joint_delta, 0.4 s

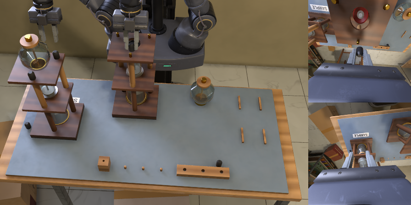R joints -66 -40 -46 105 -52 95 15, 315 -399 319, 26 0 -97, 0 100 0, 38. L joints -79 42 -59 62 10 89 27, 435 -60 420, 26 0 -96, -1 100 0, 21. Torso joints 505. Base. Camera 1317 86 1280, -60 -5 -80, -7 100 0

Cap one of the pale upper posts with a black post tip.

L487503503522502481512479 B500500500
